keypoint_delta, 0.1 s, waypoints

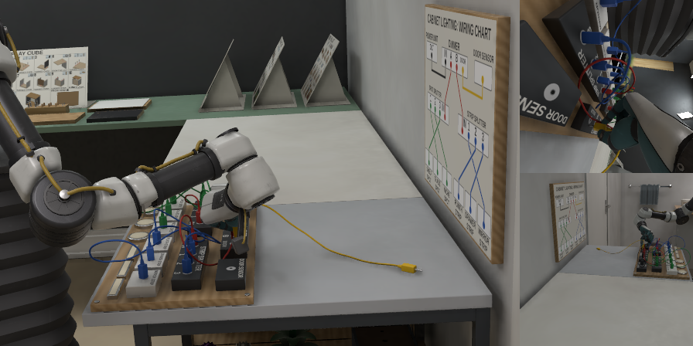R -75 470 1391, 28 60 75, -94 3 33, 2, tips 15 34 124, 16 58 126, 7 45 65, -10 42 58, -21 41 52. Base. Camera 1363, -1 25 97, 100 6 0

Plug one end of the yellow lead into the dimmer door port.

R494500502496500501504500499t500508498i501491497m500500500r500501499l500501500 B500500500
